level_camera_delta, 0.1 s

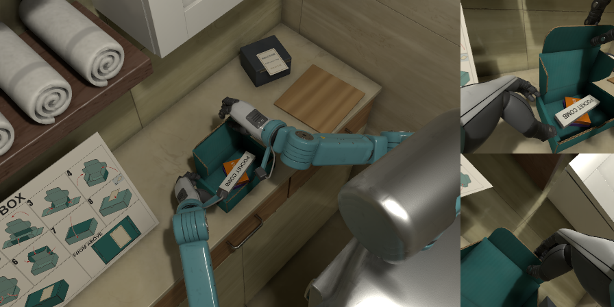R -43 948 700, -44 74 50, -54 -67 51, 12, tips 15 33 125, 21 60 126, 4 61 126. L -103 1080 580, 44 78 45, 74 -3 -68, 70, tips 18 -4 124, 24 -89 125, 4 -90 125. Base. Camera 2010, -3 84 54, 100 4 0

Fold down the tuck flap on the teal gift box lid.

R499501501500500500490t500505500i500493500m500494500 L502514499497500500499t497499500i497499500m500500500
